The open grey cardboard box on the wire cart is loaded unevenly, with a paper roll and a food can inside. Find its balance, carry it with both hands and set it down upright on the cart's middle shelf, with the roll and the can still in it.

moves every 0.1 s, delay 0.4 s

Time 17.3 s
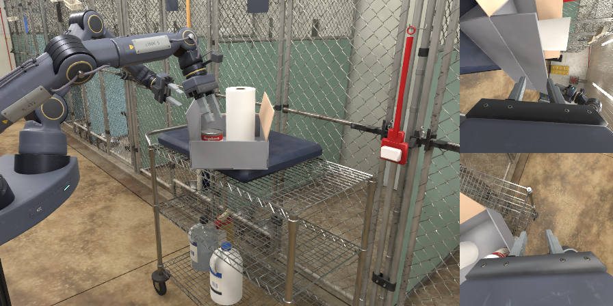C519 R491558508539590482459499409040e409512467 L454562607576532443520406474044e375492588

R502518528499488494500 L515523544486492493500
R502520529499489494500 L514522541487492493500
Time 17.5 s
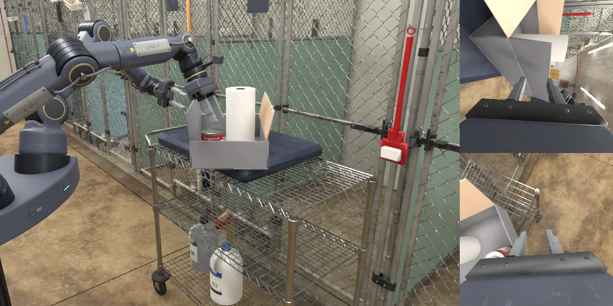C519 R493560513544588484467499406040e409514469 L457566617580523445517403485044e379499595

R502519527500490495496 L513519536488492494500
R501516521500490495500 L511515529490493495500
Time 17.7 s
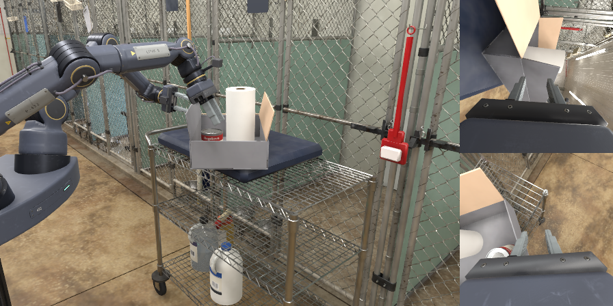C519 R494563519549586487475500403036e409515471 L460572627584513448513401496044e383510603

R500511515500490495500 L508511521492495497500
R499505508 L504505511495497498500
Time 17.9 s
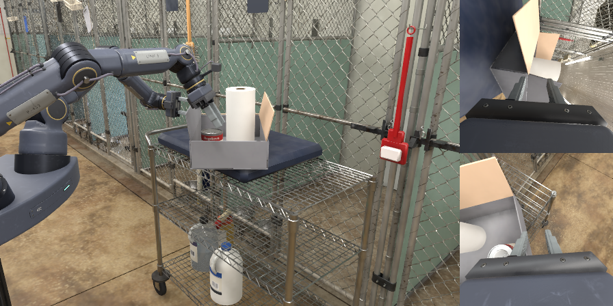C519 R494567526553584491484499401036e408516473 L463577637587504452508401507044e384522609

R499500502501498499500
L500498499500499500500
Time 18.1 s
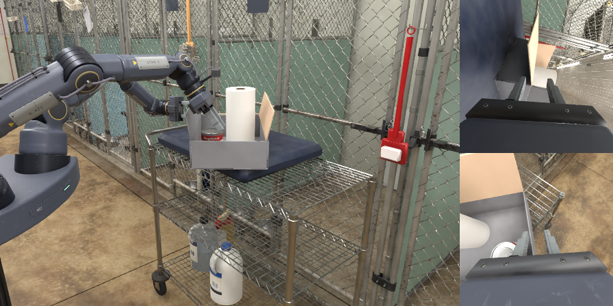C519 R495571530556583493489499401032e408519476 L465580642589498455505401513044e385532613

hold
hold
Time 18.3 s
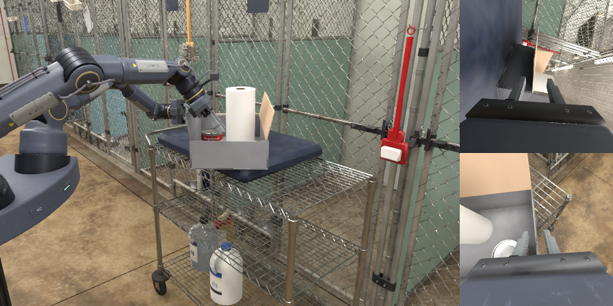C519 R495574534560580498497499400032e408519476 L467583648591493459501402520044e385540615

L499499498
R498499498
